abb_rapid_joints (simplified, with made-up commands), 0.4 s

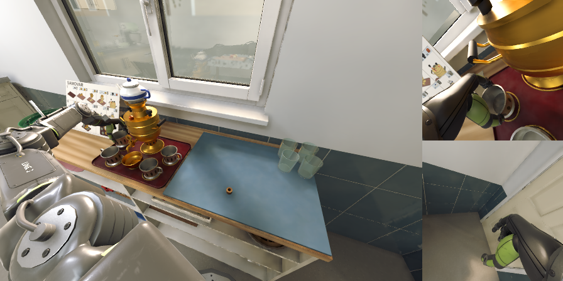R joints 126 93 -87 125 78 -104 53, 339 -440 304, -1 -1 -100, 88 -48 0, 38, tips 15 10 124, 15 84 125, 6 43 74, -10 40 66, -22 39 60. L joints 104 99 -114 48 115 -49 -36, 274 806 77, -1 1 -100, -91 -42 0, 67, tips 15 -9 124, 24 -93 127, 6 -89 125, -10 -43 56, -22 -42 51. Torso joints 336. Base. Head 37 40. Camera 87 53 554, 61 46 -64, 60 -80 0
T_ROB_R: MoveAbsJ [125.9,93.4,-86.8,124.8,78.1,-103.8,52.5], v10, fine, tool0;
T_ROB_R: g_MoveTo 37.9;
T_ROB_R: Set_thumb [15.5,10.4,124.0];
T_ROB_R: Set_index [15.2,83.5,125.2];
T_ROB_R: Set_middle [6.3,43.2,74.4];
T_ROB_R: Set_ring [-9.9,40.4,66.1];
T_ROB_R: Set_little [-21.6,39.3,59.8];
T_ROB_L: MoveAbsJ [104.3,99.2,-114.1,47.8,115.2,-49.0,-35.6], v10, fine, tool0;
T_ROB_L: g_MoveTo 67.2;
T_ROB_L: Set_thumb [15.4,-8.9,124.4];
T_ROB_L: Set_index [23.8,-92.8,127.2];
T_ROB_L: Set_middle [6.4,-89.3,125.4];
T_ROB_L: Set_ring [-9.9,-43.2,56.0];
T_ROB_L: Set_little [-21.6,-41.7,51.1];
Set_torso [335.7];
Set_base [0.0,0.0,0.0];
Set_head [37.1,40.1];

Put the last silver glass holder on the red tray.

T_ROB_R: g_MoveTo 38.1;
T_ROB_R: Set_thumb [15.4,10.5,124.0];
T_ROB_R: Set_index [15.4,83.2,125.2];
T_ROB_R: Set_middle [6.4,43.2,74.6];
T_ROB_R: Set_ring [-9.9,40.5,65.6];
T_ROB_R: Set_little [-21.4,39.3,59.9];
T_ROB_L: MoveAbsJ [108.1,101.4,-118.5,51.3,114.5,-45.4,-35.5], v50, fine, tool0;
T_ROB_L: g_MoveTo 52.0;
T_ROB_L: Set_thumb [16.4,-37.9,120.3];
T_ROB_L: Set_index [23.1,-84.8,128.2];
T_ROB_L: Set_middle [6.2,-67.4,121.4];
T_ROB_L: Set_ring [-10.2,-42.8,55.5];
T_ROB_L: Set_little [-21.2,-41.6,51.1];
